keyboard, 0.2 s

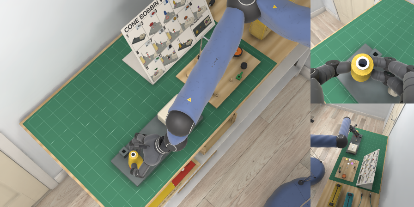R -165 1430 452, -61 79 2, 4 1 100, 36, tips 0 -32 159, 15 25 160, -15 29 161. Base. Camera 2366, -5 90 43, 100 6 0

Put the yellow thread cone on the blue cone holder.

> d1 f5 x14
